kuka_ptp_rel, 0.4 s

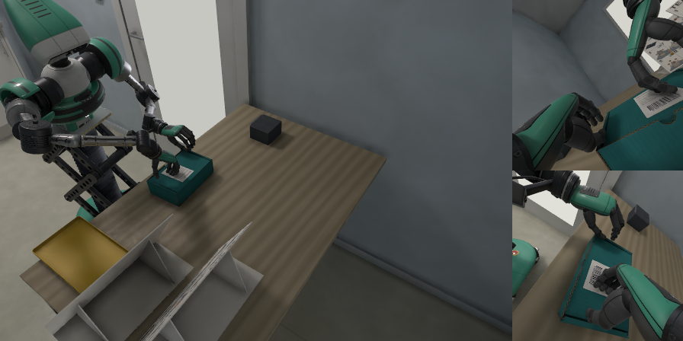R joints 107 33 -114 80 119 -55 -36, 541 -94 914, -10 -21 -97, 26 94 -23, 41, tips 15 19 124, 21 74 126, 3 75 125, -12 75 122, -28 78 109. L joints 20 29 -44 118 -37 -56 67, 543 80 914, 70 -3 -71, -71 -1 -70, 14, tips 15 -34 123, 21 -63 125, 4 -63 125, -13 -64 122, -27 -66 109. Torso joints 254. Base. Camera 1356 -885 1931, -32 65 -69, 90 43 -1

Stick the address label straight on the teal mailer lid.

R: PTP_REL {A1 0.00, A2 -2.71, A3 0.50, A4 1.62, A5 -1.75, A6 1.32, A7 4.80}
R: GRIP(41.0)
R: SET_middle({middle_x -0.4, middle_y -1.1, middle_z -0.1})
L: GRIP(49.5)
L: SET_thumb({thumb_x -0.1, thumb_y 1.4, thumb_z -0.2})
